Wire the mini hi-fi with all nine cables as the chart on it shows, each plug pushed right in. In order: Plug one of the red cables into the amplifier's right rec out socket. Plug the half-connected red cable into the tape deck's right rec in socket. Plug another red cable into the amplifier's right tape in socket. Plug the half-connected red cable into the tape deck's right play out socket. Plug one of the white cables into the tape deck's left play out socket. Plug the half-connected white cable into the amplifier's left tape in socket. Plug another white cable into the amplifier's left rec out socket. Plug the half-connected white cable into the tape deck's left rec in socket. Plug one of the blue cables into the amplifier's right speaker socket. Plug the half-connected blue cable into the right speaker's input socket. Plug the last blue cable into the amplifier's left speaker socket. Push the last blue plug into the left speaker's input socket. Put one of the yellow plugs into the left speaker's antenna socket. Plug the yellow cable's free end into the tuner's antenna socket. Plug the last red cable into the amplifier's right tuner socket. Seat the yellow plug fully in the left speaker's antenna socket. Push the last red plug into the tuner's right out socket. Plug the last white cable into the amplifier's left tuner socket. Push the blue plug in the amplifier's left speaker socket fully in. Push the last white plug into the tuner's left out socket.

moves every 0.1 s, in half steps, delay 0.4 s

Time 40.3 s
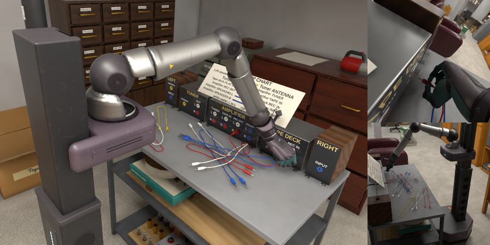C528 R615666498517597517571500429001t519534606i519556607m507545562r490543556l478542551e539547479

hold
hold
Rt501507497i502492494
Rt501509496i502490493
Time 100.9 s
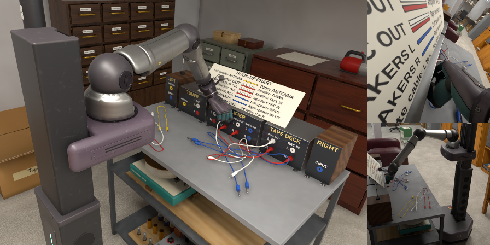C528 R563656567515598513568500427000t514537605i519556608m507545563r490543556l478542551e510552513

R498498496t500499500i500501500
Rt500497500i500503500
R498498496t500495500i499504500
R494498492
R481496479507500493500t501499500i500503500m500500501
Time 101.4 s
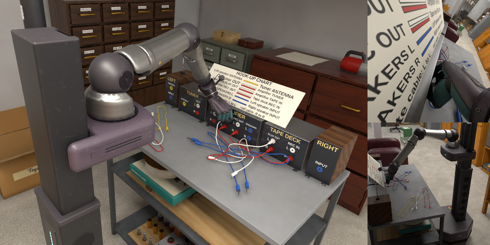C528 R563656566515598514569500427000t514536605i518557608m507545563r490543556l478542551e510551513

R469496468512500487500t502500501m500499505r500499502l500499501
R471496470t503500501m500499506r500498506l500498505
R480496478m500500506r500498504l500499504
Rm500500506r500499506l500499503
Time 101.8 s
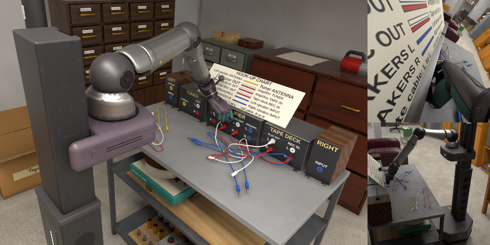C528 R563657567515598514569500427006t514532605i518561608m507545563r490543556l478542551e510550513

Rm500499505r500499505l501498503
Rl501499503
Rr500500502
Rt501504501i500495500r500500501l500501502
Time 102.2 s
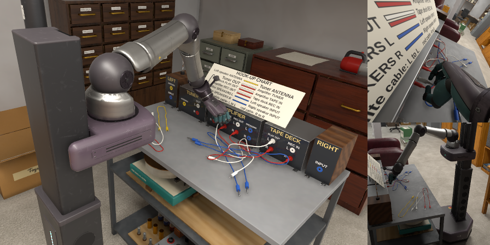C528 R559656563521596519569500427007t517531606i518563608m507544570r490541561l478540555e508544513

R500498494
R501498493t500504500i500495500
Rt500502500i501495500
Ri501495500
Rt500502500i501495500
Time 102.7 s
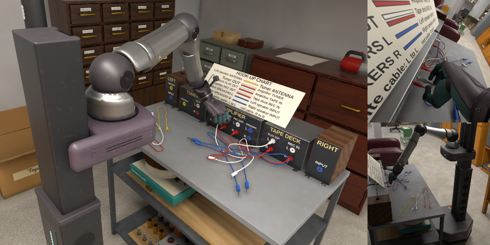C528 R558656562521596519569500427005t517532606i518562608m507543574r490540566l479539558e508543513

Rt500501498i500496498
Rt501511493i502489492m500500498r500500498l500500498
R501498499t503521485i504481484m500500497r500500497
R503496503t504527479i506476478m500500497r500500497l501500497
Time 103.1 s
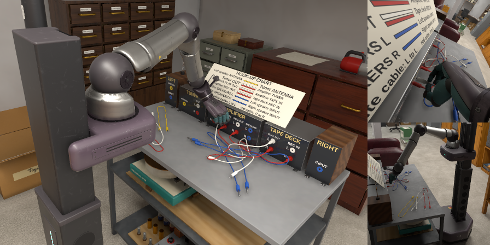C528 R559656562521596519569500427000t517536607i519555608m507543574r490540566l478539559e508543513

R507494510m500500497r500500497
R513492515t505527479i507474477m500500497r500500497l501501498
R520492519503500500500m500500497r500500497l501501498
R523492522i507474476m500500497r500500497l500500498
